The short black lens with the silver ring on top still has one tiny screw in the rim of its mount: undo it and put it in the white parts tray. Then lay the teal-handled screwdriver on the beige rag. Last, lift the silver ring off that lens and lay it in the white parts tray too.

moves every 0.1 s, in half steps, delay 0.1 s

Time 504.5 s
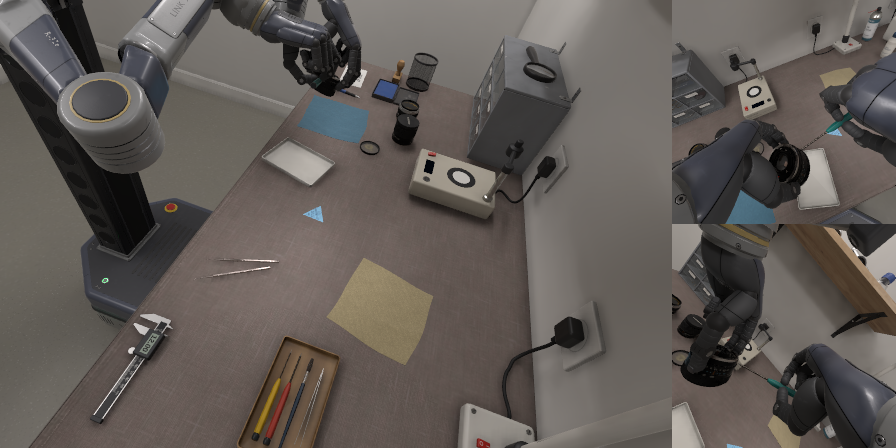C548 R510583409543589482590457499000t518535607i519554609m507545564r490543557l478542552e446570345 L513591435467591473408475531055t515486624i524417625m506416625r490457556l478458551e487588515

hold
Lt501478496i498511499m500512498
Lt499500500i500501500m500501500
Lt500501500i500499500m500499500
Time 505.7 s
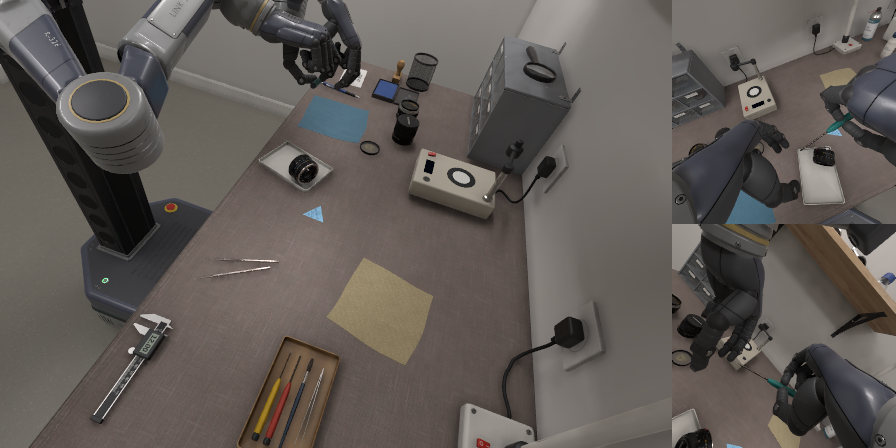C548 R510583409543589482590457499000t518535607i519554609m507545564r490543557l478542552e446570345 L513591435467591473408475531052t515486624i524419625m506419625r490460565l479461559e487588515

hold
hold
hold
hold
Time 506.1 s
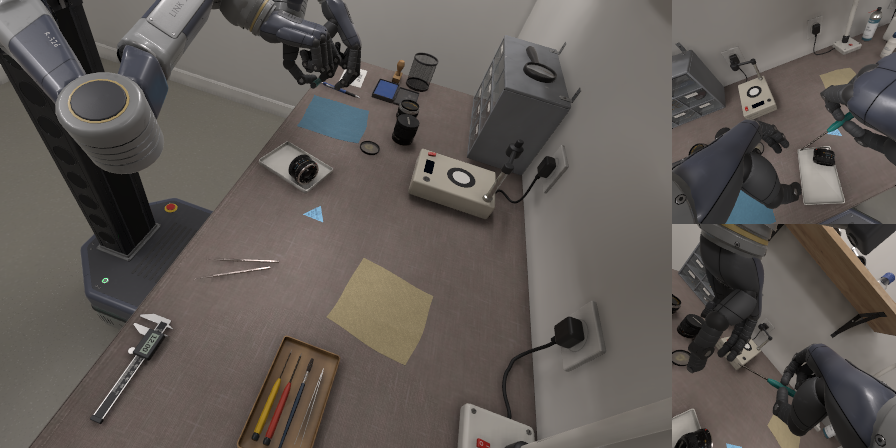C548 R510583409543589482590457499000t518535607i519554609m507545564r490543557l478542552e446570345 L513591435467591473408475531053t515487624i524419625m506419625r490460566l479461559e487588515

hold
hold
hold
hold
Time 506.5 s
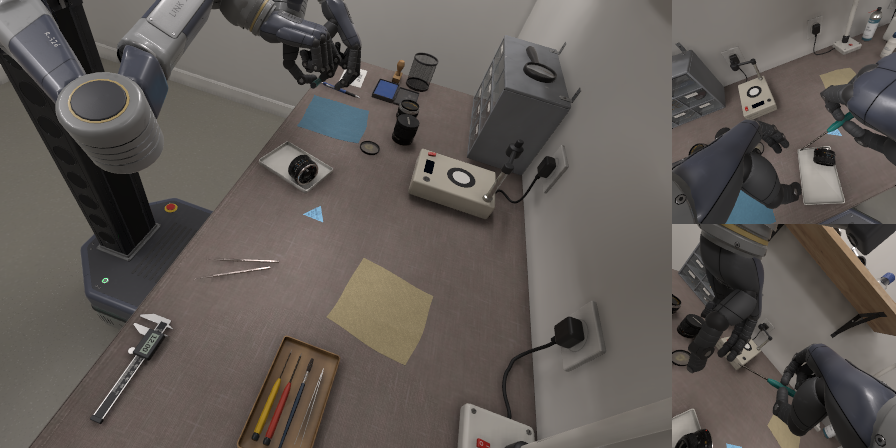C548 R510583409543589482590457499000t518535607i519554609m507545564r490543557l478542552e446570345 L513591435467591473408475531053t515487624i524419625m506419625r490460566l479461559e487588515

R492492480 Lt500507500i500493500m500493500
R487486456e466498464 Lt500509500i500492500m500491500
R483488442e454500456
R482494438e447506452 Lm500497500
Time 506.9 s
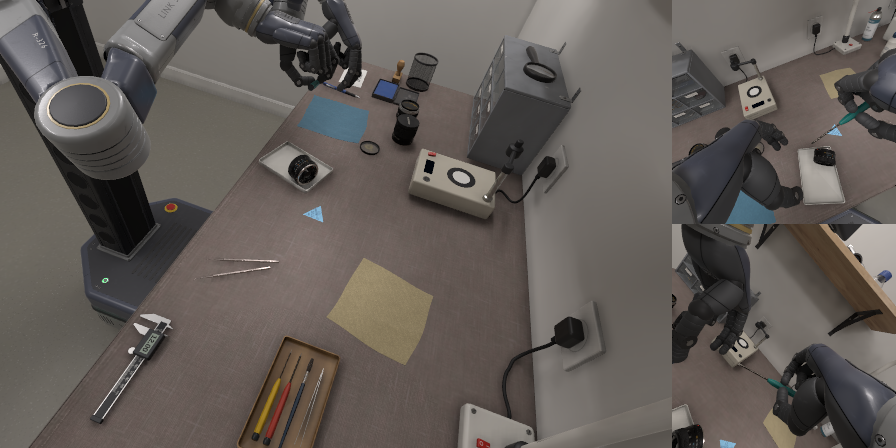C548 R508581401543589482590456499000t518535607i519554609m507545564r490543557l478542552e440570339 L513591435467591473408476531069t515495624i524411625m506411625r490460566l479461559e487587515

R481500441e447512459
R481502441e441514459
R483504440e438514463
R483504440e438514469 L497500499502504499500t500503500i500496500m500497500
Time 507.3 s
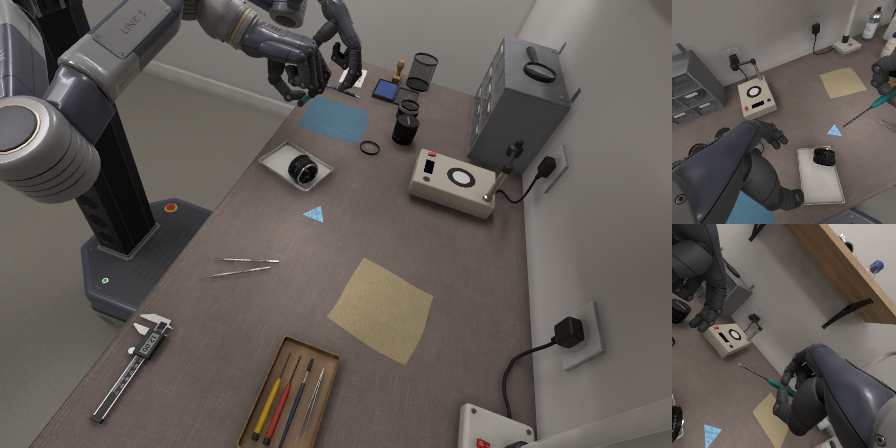C548 R505581388543589482590456499000t518535607i519554609m507545564r490543557l478542552e427573329 L513591435467591473408476531070t515496624i524411625m506411625r490460566l479461559e487587515

R481504441e434516470 L497506493501516497500t500508500i500492500m500492500
R481504441e435514477 L499510486499530498500
R483504440e434514479 L497512482499536498500i500496500
R483504440e432514482 L497512482499536498500
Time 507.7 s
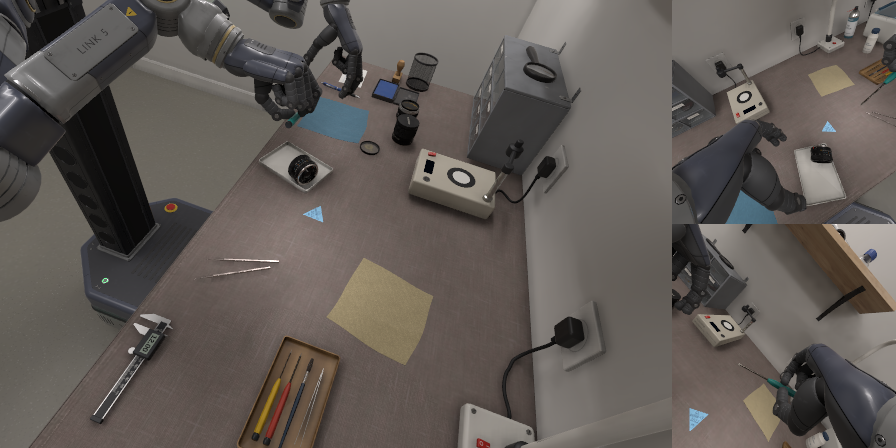C548 R501583375543589482590456499000t518535607i519554609m507545564r490543557l478542552e412576323 L513593432464591480415477548086t515504624i524403625m506403625r490460566l479461559e487588514

R481504441e432514486 L497512482499534498500
R481502441e434512490 L499510481499534498500
R483502440e437510493 L497512482499536498500
R483504440e438506495 L497512482499536498500
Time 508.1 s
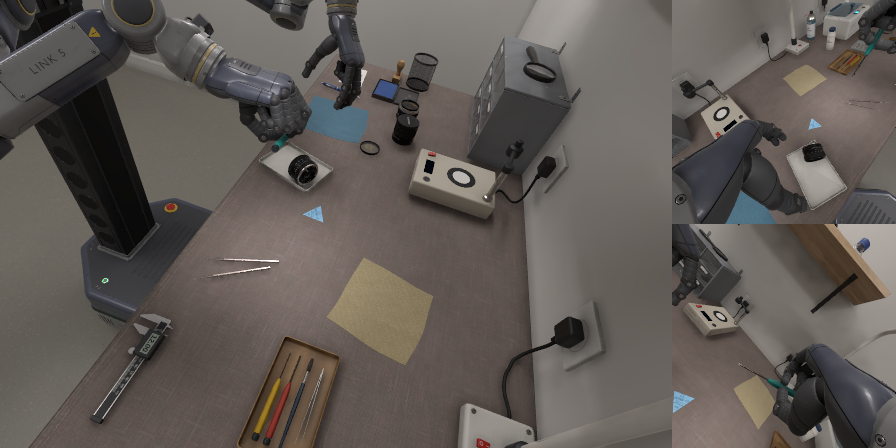C548 R497583361543589482590456499000t518535607i519554609m507545564r490543557l478542552e397579321 L512596428461591491431477569086t515504624i524403625m506403625r490460566l479461559e488587510

R481504441 L497512482499536498500
R481504443 L498512484499534498500
R483504442 L498512484499534498500
R484504444 L497512482499536498500
